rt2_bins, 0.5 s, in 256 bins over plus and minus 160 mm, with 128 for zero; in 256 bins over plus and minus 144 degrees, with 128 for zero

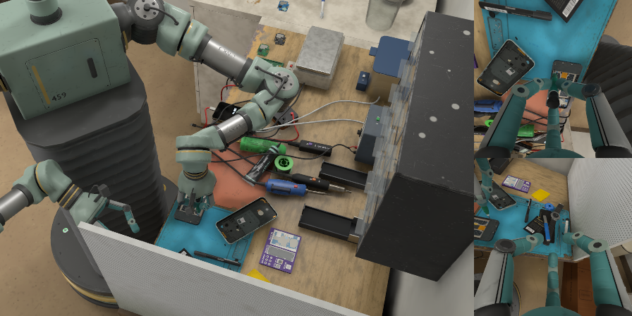R 411 -30 141, 71 50 -50, 49 -86 -15, 36, tips 0 -26 146, 23 13 147, -22 12 146. L 380 177 94, 0 1 -100, -12 -99 -1, 7, tips 0 14 146, 10 -5 147, -8 -4 146. Base. Camera 1015 -79 1259, -50 29 -82, 48 87 1

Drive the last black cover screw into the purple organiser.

0 128 128 128 128 128 128 191 128 128 128 128 128 128 128 128 128 126 129 125 128 128 160 212 128 125 126 124 130 123 132 130 124 128 128 128
